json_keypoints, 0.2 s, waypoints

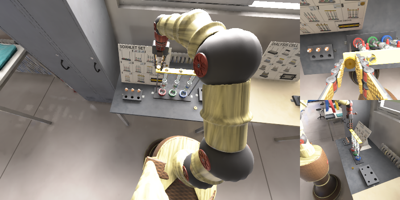R 566 311 1117, 0 0 -100, 15 -99 0, 26. Base. Camera 36 213 1736, 40 12 -91, 29 -96 0
{"arm": {"points": [566.3, 310.9, 1236.5, 563.0, 333.4, 1116.5, 569.8, 288.3, 1116.5]}, "base": [0.0, 0.0, 0.000]}

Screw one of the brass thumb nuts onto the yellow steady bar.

{"arm": {"points": [566.3, 310.6, 1231.1, 564.1, 327.8, 1111.1, 569.3, 293.6, 1111.1]}, "base": [-0.1, 0.0, 0.000]}
